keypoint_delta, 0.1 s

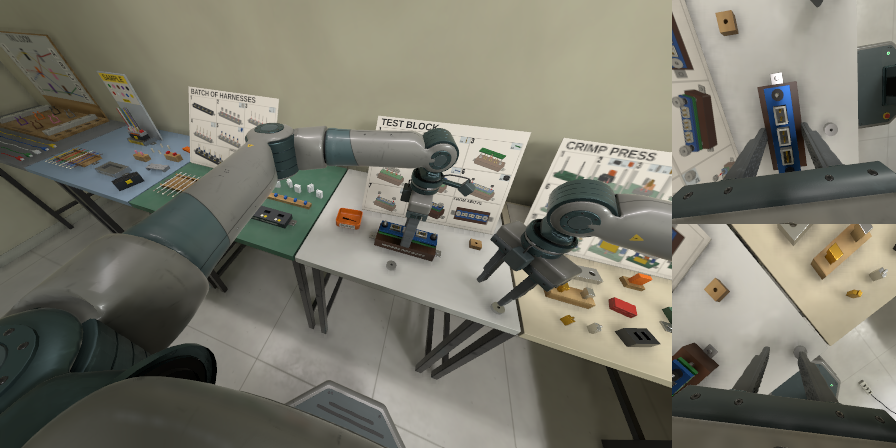R 374 492 254, 0 100 0, 34 0 -94, 52. L 206 489 425, 0 100 0, -36 0 -93, 63. Camera 1319, 0 73 69, 100 0 0

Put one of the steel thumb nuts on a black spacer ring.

R509493475500500499500500499 L500500500
